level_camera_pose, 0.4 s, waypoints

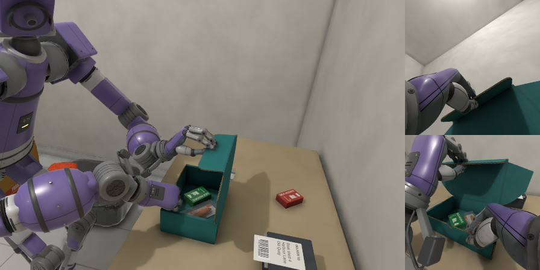R -55 525 612, 8 82 57, 100 -4 -8, 0, tips 17 37 124, 28 51 126, 5 49 124, -12 47 122. L 52 369 656, 96 8 -29, -7 100 3, 0, tips 15 -39 124, 20 -52 124, 4 -52 124, -13 -51 122. Base. Camera 591, 4 45 89, 100 -8 0
R486631403508582557600496492000t500500500i500500500m500500500r500500500 L513592414596508471493600503000t500500500i500500500m500500500r500500500 B500500500

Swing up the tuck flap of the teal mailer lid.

R486631403508582557600496493000t501519493i491489495m500499499r500498499 L515586414591532473470595509000t503481492i500509496m501503498r501507496
